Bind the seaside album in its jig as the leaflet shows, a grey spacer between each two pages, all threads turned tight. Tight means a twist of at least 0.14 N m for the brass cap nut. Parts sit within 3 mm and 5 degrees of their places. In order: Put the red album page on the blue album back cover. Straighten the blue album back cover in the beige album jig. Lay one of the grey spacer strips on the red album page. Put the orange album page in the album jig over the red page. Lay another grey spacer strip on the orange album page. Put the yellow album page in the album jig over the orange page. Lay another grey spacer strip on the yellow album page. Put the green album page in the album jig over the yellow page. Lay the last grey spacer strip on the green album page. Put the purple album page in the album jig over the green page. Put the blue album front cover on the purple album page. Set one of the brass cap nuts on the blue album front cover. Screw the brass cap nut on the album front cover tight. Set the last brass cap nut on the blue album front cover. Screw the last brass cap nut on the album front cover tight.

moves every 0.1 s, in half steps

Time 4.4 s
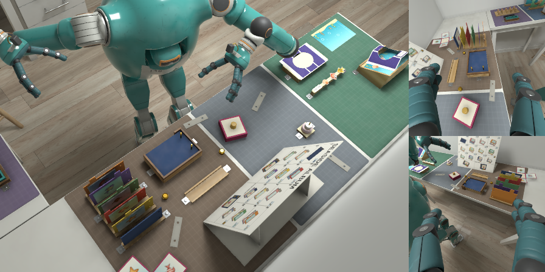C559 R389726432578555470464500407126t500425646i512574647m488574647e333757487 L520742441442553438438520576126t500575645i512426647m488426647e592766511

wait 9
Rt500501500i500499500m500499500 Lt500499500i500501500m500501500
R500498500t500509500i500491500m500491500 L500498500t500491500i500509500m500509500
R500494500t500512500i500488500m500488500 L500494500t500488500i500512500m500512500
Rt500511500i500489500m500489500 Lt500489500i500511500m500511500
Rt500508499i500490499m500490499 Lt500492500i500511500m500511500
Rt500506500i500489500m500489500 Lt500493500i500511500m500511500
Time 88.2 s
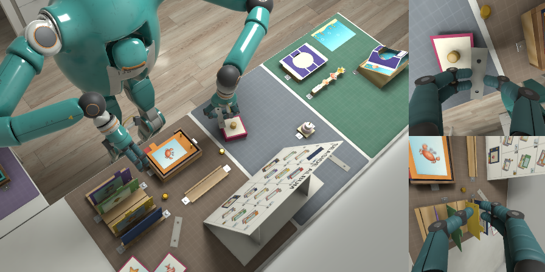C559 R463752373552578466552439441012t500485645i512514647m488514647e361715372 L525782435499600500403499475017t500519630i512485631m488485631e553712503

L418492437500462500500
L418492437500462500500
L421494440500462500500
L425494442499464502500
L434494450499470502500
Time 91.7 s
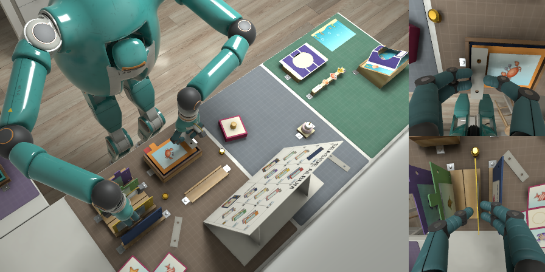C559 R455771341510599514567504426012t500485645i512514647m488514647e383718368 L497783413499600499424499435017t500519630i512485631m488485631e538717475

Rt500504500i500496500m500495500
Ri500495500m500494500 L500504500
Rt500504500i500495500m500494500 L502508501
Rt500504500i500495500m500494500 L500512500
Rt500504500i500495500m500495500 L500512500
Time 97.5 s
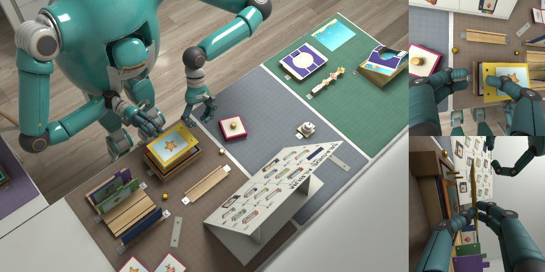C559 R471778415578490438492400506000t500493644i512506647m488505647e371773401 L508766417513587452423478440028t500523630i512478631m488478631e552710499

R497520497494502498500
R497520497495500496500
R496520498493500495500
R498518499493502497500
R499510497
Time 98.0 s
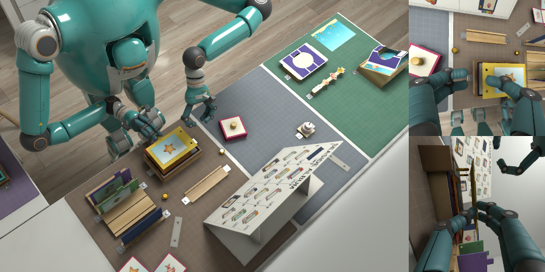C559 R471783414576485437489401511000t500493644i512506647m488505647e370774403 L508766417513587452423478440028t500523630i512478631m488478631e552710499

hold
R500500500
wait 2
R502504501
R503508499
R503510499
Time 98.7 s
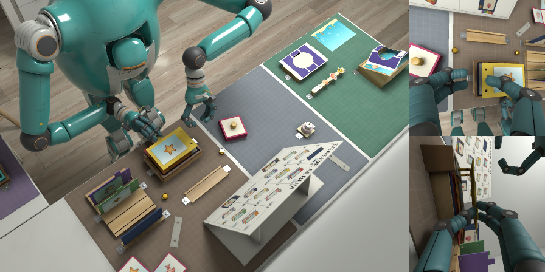C559 R471783414576485437489401511000t500493644i512506647m488505647e371775403 L508766417513587452423478440028t500523630i512478631m488478631e552710499

R500510500e506498496
Re504498495
hold
hold
hold
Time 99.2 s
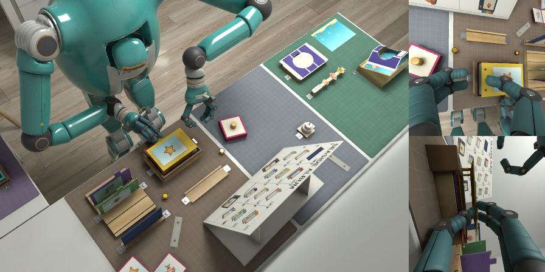C559 R471785414576485437489401511000t500493644i512506647m488505647e371775403 L508766417513587452423478440028t500523630i512478631m488478631e552710499

R500502500506500507500
R500502500513500516500
R500502500517500520500
R500502500518500523500t500523486i500478488
R500504500520500526500
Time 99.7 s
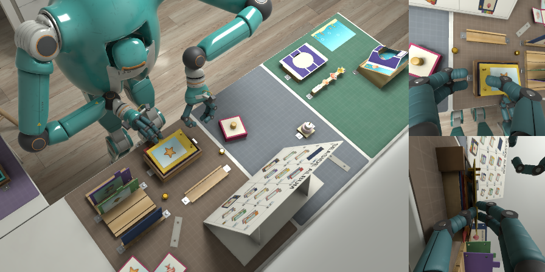C559 R471786414577506437506400498000t500493644i512506647m488505646e370774402 L508766417513587452423478440028t500523630i512478631m488478631e552710499

R501506498521500526500e505492487
R500510500520500524500
R500510500518500523500
R500510500516500520500
R500508500513500516500t500525485i500479489m500480489
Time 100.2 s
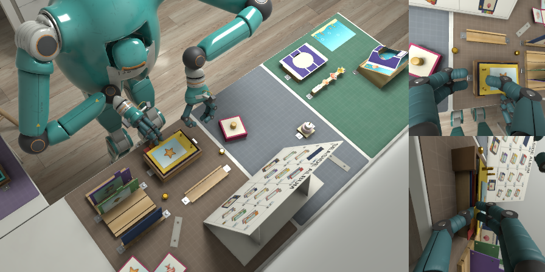C559 R471789414574531440525405482000t500492645i512505646m488505646e371772399 L508766417513587452423478440028t500523630i512478631m488478631e552710499

hold
hold
hold
Rt500513493i500489495m500490495 L512504488501508494500t500503500i500497500m500497500
Rt500501500i500499500m500499500 L525508476501516487500
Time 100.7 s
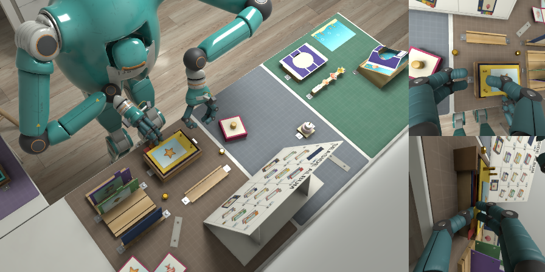C559 R471789414573533440527406480000t500491645i512506646m488505646e372772399 L509767415514587452420481443030t500524630i512477631m488477631e552710499

Rt500498500i500501500m500501500 L537512470501520483500t500503500
Rt500497500i500502500m500502500 L540512467500524478500
Rt500496500i500503500m500503500 L543512464500526478500
R499500502t500495500i500506500m500507500 L542512463500526478500
R490500509500498500500t500496500i500507500m500508500 L541512465500524478500
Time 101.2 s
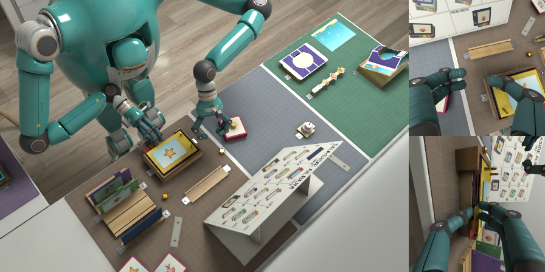C559 R470789414573534441528406480008t500486646i512511647m488511647e372772399 L520770406519584449407498463034t500526630i512475631m488475631e551710497

R480500517502496501500t500498500i500505500m500505500e485496500 L539512469500522480500e496490490
R472500521500496500500i500502500m500502500e480496500 L533510473501518483500e497490492
R472498521499496497500 L526506479501516487500
R479486513493498491500 L514504488
R487470501488498482500 L503502497499502497500
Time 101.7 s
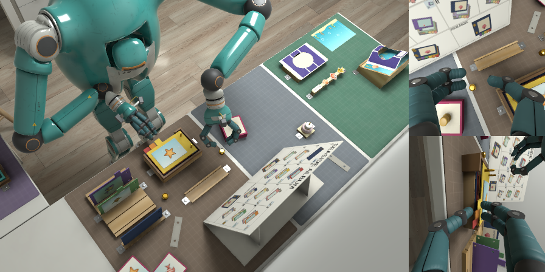C559 R464787419576529442524404484013t500485646i512515647m488514647e366772400 L527772401521582447404509475034t500526630i512475631m488475631e551708495

R488462493484498476500 L500502500
R487458484484500476500e479484489
R494452467489502480500e489474476
R506448446495502487500
R523452425503502499500
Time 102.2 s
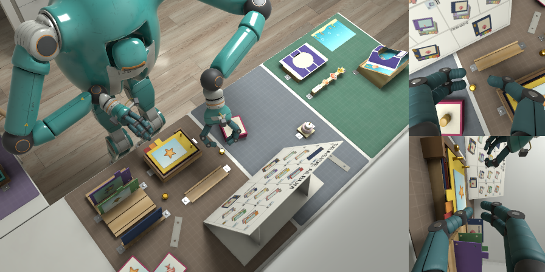C559 R463774409579511440508401493013t500485646i512515647m488514647e362766395 L527772401522582447404509475034t500526630i512475631m488475631e551708495

R536458411511504509500e519440441
R538460405517504516500e524428434
R533460407521504518500e520416437 L500500500
R520460417524504521500e512410442
R507460431527502524500e504402450
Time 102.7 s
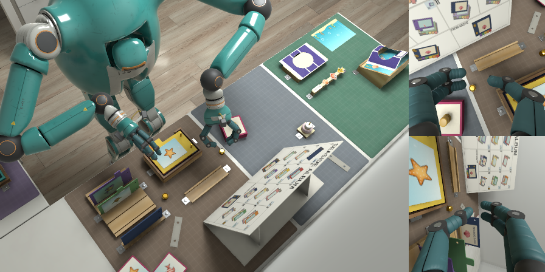C559 R471765388575530441521405478013t500485646i512515647m488514647e366746379 L527772401522582447404509475034t500526630i512475631m488475631e551708495

R496468448528502525500e495404461
R489470459528502525500
R484470467530502526500
R479474474530500526500
R474472480530500526500
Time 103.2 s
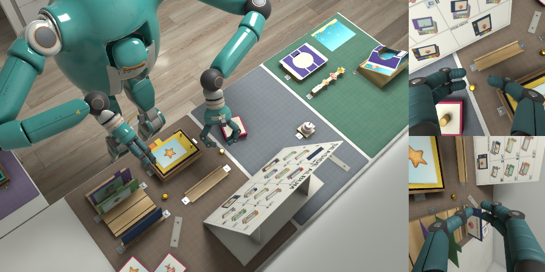C559 R467756376562563454543423453013t500485646i512515647m488514647e363721372 L527772401522582447404509475034t500526630i512475631m488475631e551708495

R470474483529502523500
R478478486524502519500
R487484486520500515500
R493492491511500509500
R497498497
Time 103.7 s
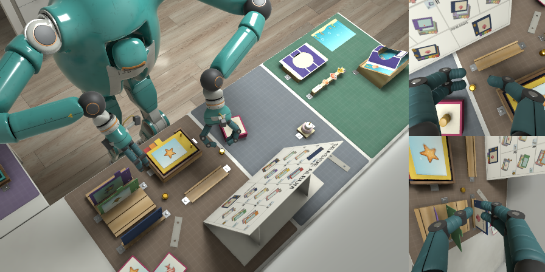C559 R463752373552578465552438441013t500485646i512515647m488514647e360709372 L527772401522582447404509475034t500526630i512475631m488475631e551708495

hold
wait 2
B501500499
B507496491
B518489475
B531481458
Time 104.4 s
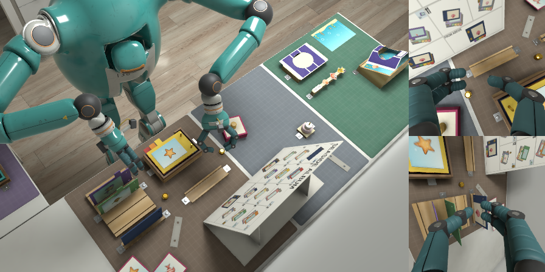C559 R458751367551578462549438439013t500485646i512515647m488514647e357709370 L524771391519581445403509480034t500526630i512475631m488475631e551708488

B542475444
B548470436
B549469433
B546471437
B539475445
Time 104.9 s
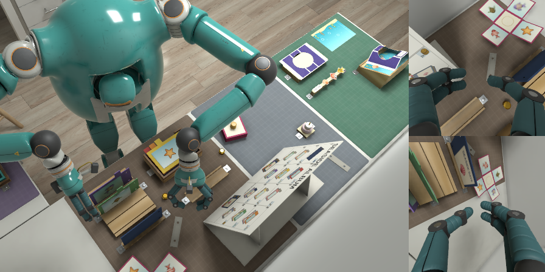C559 R430752332541578452533439429013t500485646i512515647m488514647e334709360 L499772341506582443400509503034t500526630i512475631m488475631e549708430

B530481458
B518489475
hold
hold
hold
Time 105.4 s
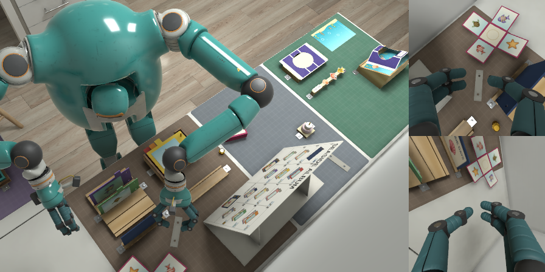C559 R421752325538578450529438427013t500485646i512515647m488514647e324709358 L491772330503582443401509509034t500526630i512475631m488475631e545708410

hold
hold
hold
hold
hold
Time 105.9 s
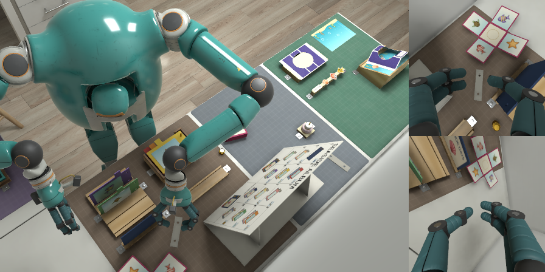C559 R421752325538578450529438427013t500485646i512515647m488514647e324709358 L491772329503582443401509509034t500526630i512475631m488475631e545708410

hold
hold
L500508500510500501500
L500516498520500501500
L500520498528500500500
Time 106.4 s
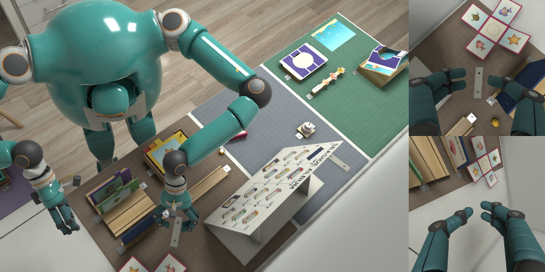C559 R421752325537578450529438427013t500485646i512515647m488514647e324709358 L491774329502587451401508510034t500526630i512475631m488475631e543708409

L502524498532500500500
L500524498534500502500
L500526496536500502500
L500526496536500500500
L500528498534500500500
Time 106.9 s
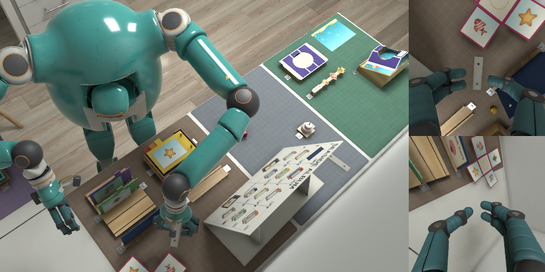C559 R421752325537578450529438427013t500485646i512515647m488514647e324709358 L491782329501598481401503512034t500526630i512475631m488475631e534709401

L500532498532500502500
L500538498530500502500
L500546498520500501500
L500550500510500501500
L500532500
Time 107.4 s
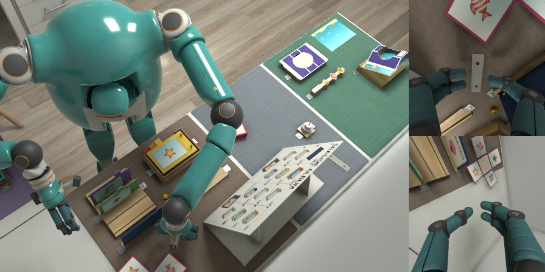C559 R421752325537578450529439427013t500485646i512515647m488514647e324709358 L491793330500600501401499512034t500526630i512475631m488475631e524716394

L500510500
hold
hold
L500516508
L499530514
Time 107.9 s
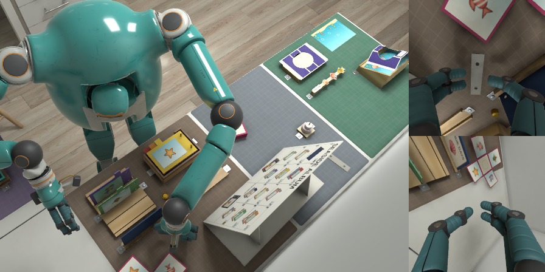C559 R421752325538578450529438427013t500485646i512515647m488514647e324709358 L491796331500600500401500512034t500526630i512475631m488475631e524717395

L499532514500502500500
L500526506
L500524504
L500520502
hold
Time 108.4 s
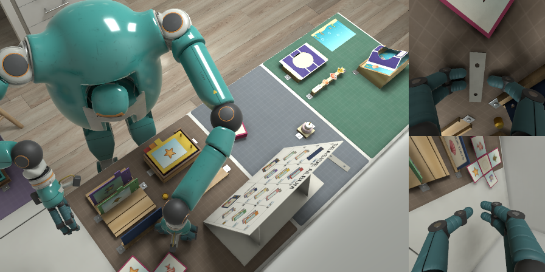C559 R421752325538578450529438427013t500485646i512515647m488514647e324709358 L491801332500600500401500513033t500526630i512475630m488475630e524721395

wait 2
Lt500493500i500505500m500505500
L500504500
hold
Li500504500m500504500
Li500504501m500504501
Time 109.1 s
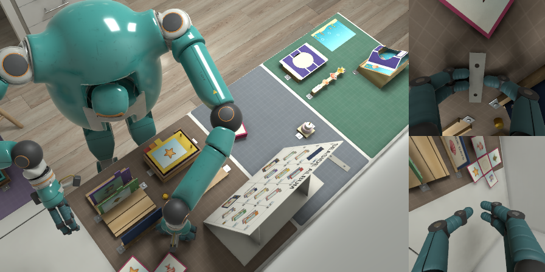C559 R421752325537578450529439427013t500485646i512515647m488514647e324709358 L491802332500600500401500513021t500519629i512481630m488481630e524721395

Lt500499501i500504501m500504501
Lt500498500i500504500m500504500
Lt500501500i500500501m500501500
Lt500499498i500501499m500501499
Lt500498498i500502499m500502499
Lt500497498
hold
Lt500497500
Lm500502500
hold
L500500500t500497499
L500494500
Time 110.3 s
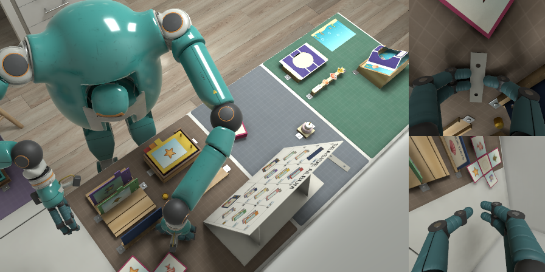C559 R421752325537578450529439427013t500485646i512515647m488514647e324709358 L491801332500600500401500513018t500519629i512483630m488483630e524721395

L500486500
L500480500t500497499i500503499m500503499
L500474500t500496499i500504499
L500468500t500496498m500504498
L500452502498498500500t500495497i500505498m500505498
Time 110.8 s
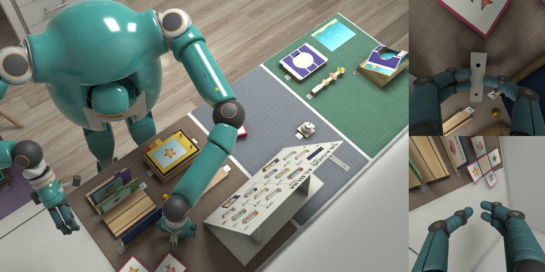C559 R421752325538578450529438427013t500485646i512515647m488514647e324709358 L491795332500600500401500513018t500519630i512484630m488484631e525718395

L498434504494496502500t500494497
L493424510490490505500t500493497i500506498m500506498
L489424519483482509500
L485428525477478511500
L483432525475478513500
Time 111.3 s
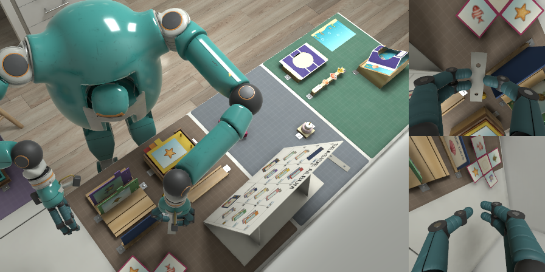C559 R421752325538578450529438427013t500485646i512515647m488514647e324709358 L488775336494599484400494499017t500519630i512484631m488484631e536707402

L476440527475478513500
L468452528475478513500
L460464530473478513500
L452476529473478513500
L446488531475478511500e504500504
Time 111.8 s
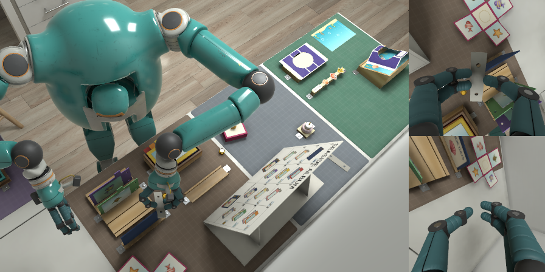C559 R421752325538578450529438427013t500485646i512515647m488514647e324709358 L478764343489590458403481483017t500519630i512484631m488484631e544703410

L442498531477478511500
L444502527479480511500
L453504523483484509500
L469502516490490507500
L486502507496496504500
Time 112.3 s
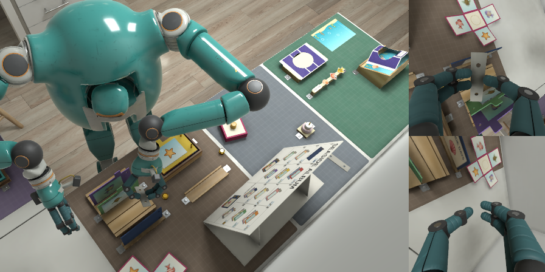C559 R421752325538578450529439427013t500485646i512515647m488514647e324709358 L466764349489582444408470473017t500519630i512484631m488484631e542707407

hold
L500502500500500500500
hold
hold
B497502504
B487507516
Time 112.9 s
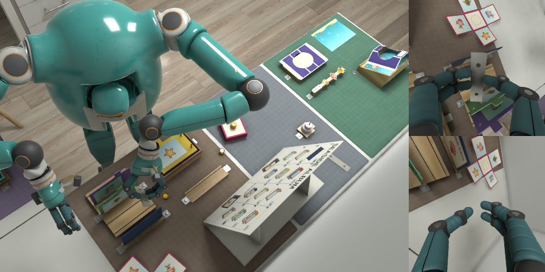C559 R422752325538578450530439427013t500485646i512515647m488514647e325709358 L467764350490582444409470472017t500519630i512484631m488484631e542708408

B474514533
B462521549
B453525560
B449527565
B449526565
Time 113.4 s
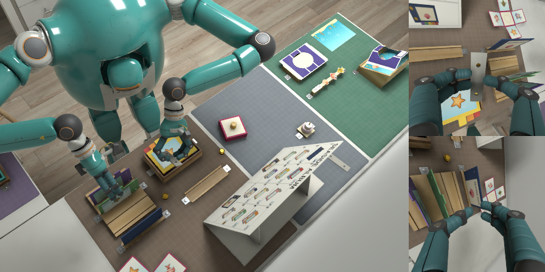C559 R450752354547578459544439434013t500485646i512515647m488514647e345709365 L489764386501582443416470455017t500519630i512484631m488484631e550708453

B453524559
L499500498t500492495 B462520549
B474514534
B487507517
hold
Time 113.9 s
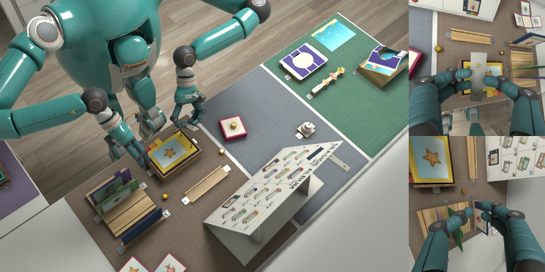C559 R464752375552578465552438441013t500485646i512515647m488514647e362709373 L498764413509582443423469444017t500519630i512484631m488484631e550708493

hold
hold
hold
hold
hold
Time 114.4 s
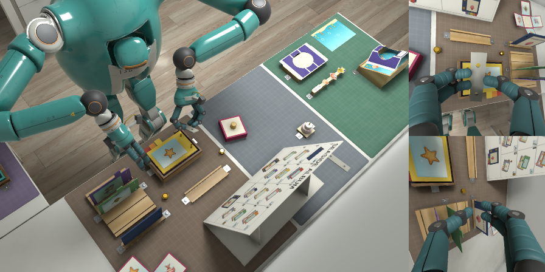C559 R464752374552578465552438441013t500485646i512515647m488514647e362709373 L498764411509582443423470444017t500519630i512484631m488484631e550708492

hold
hold
hold
R490504492508500508500 L500510500512500503500
R482508481517500516500 L501520498524500504500
R474508474524500521500 L500528496531500504500
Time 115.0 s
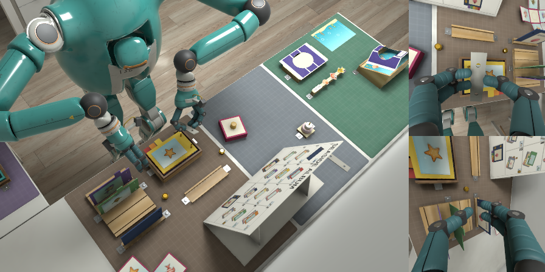C559 R462753372548583470555445437013t500485646i512515647m488514647e361708373 L498766412508587451423474441017t500519630i512484631m488484631e549707490

R471510470529500523500 L500532496534500506500
R471510470529500523500 L501532498536500507500
R470510472529500525500 L501532498539500506500
R470510472529498525500 L502532496537500505500
R471512470528498525500 L500532496534500506500
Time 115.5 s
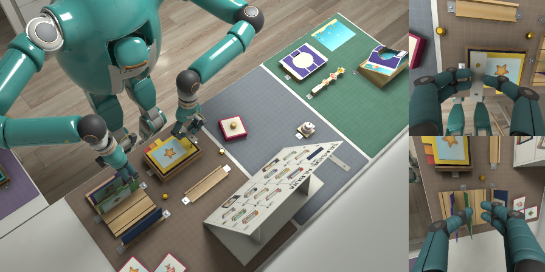C559 R454756365527596494565477427013t500485646i512515647m488514647e363706373 L498775411503598482424490435017t500519630i512484631m488484631e543708480

R473514471529500525500 L499528497530500506500
R474516474527500522500 L501522498523500503500
R479528483519500517500 L500512500513500501500
R485538489512500512500
R492528494
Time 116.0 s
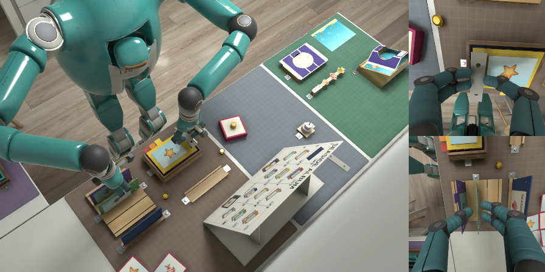C559 R447763360510598514567504426013t500485646i512515647m488514647e369710371 L498780411499600500425500434017t500519630i512484631m488484631e538711474

hold
hold
hold
R500516500 L503506499
R498532499 L503512499
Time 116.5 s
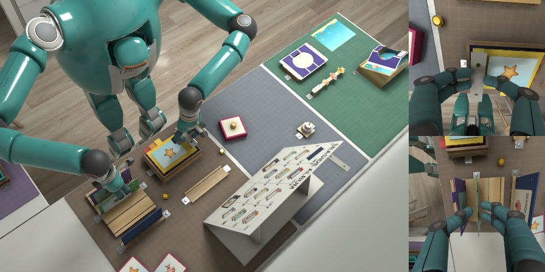C559 R447767359509598515567505426013t500485646i512515647m488514647e369711371 L498781411500600499425499434017t500519630i512484631m488484631e538711474

R497536501 L501516498
R497528501 L501512498
R499518502 L500508500
hold
hold
hold
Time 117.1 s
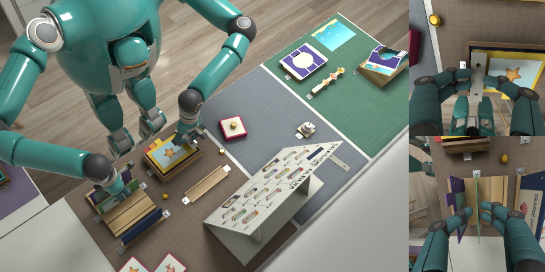C559 R447772360509598515567505426013t500485646i512515647m488514647e369713371 L498783411500600499425499434017t500519630i512484631m488484631e538712474

Rt500506500i500495500m500495500 L500504500
R502500501 L499508502
Rt500506500i500495500m500495500 L499510502
Rt500506500i500495500m500495500 L500512500
Ri500495500m500495500 L500514500
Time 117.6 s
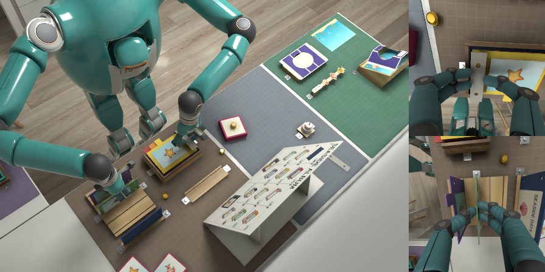C559 R447772360509598515567505426000t500492646i512509647m488509647e369713371 L498786411500600500425499434017t500519630i512484631m488484631e537713474

Rt500501500i500495500m500495500 L500512500
Rt500510494i500493496m500493496 L500512500
Rt500520488i500486492m500486492 L500512500
R502500501t500527482i500481489m500481489
Rt500525484
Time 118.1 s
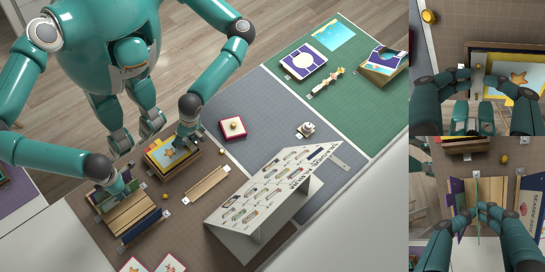C559 R447772360509598515567505426000t500494644i512507646m488507646e369713371 L498788411500600500425499434017t500519630i512484631m488484631e537715474

L500500500
Rt500524485
R500496500 Lt500495497i500504498m500504498
R500478500 L500504500t500498499i500502499m500502499
R501456498 L500508500t500501500i500499500m500499500
R506434500498500499500e501466498 L500508500t500502500i500498500m500498500
R512426507493500495500 Lt500504500i500496500m500496500
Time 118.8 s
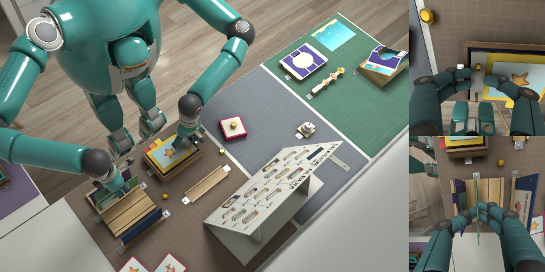C559 R448763360510598514567504426000t500494644i512507646m488507646e369709371 L498789411500600500425499434019t500519630i512483631m488483631e537716474

R524442521484500487500 L500502500t500505500i500494500m500494500
R534468532476500479500 Lt500503500
R539490536473500476500
R541502537471500475500 L500498500i500499500
R542506539470500474500 L500482500
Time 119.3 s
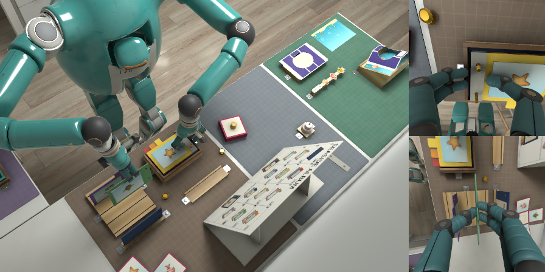C559 R457755367528596494565476428000t500494644i512507646m488507646e366706372 L498790411500600500425499434028t500523630i512478631m488478631e537716474

R542504539470500474500 L500464500
R542504539471500475500 L503454503496500498500m500500499
R541508537471500475500 L508452506488500497500
R539510536471500475500 L515458511478500495500
R539512536471500475500 L521464513471500492500
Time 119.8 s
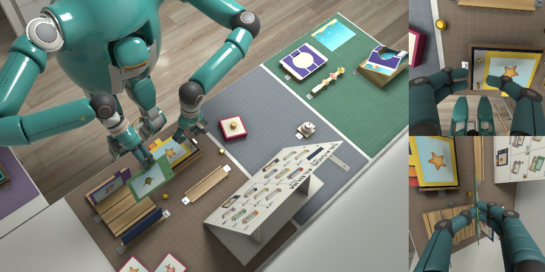C559 R468756377549582469555444438000t500494644i512507646m488507646e369712371 L500778412502600491425495435029t500524630i512478631m488478630e542710478

R537516535470500474500 L522466516467500490500
R534520534470500472500 L523466516465500490500
R526524535470500472500 L522468516466500492500
R521528537470500474500 L520470515468500493500
R516530544470500474500 L518474514473500493500e520488545
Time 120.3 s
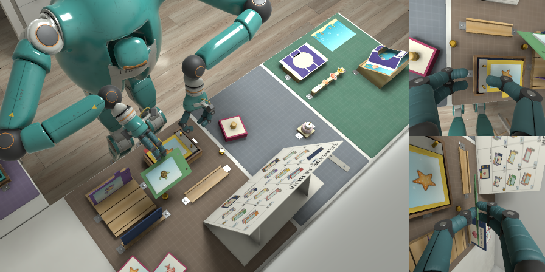C559 R477761387566557451538418457000t500494644i512507646m488507646e377730373 L506769416510591461424482438029t500524630i512478631m488478630e550706493

R509532550470500472500 L512480512479500493500
R503532555470500472500e514588539 L507488505488500497500
R498534560470500472500e514588545
R494532565470500472500e511586550
R491534568470500472500e507584555
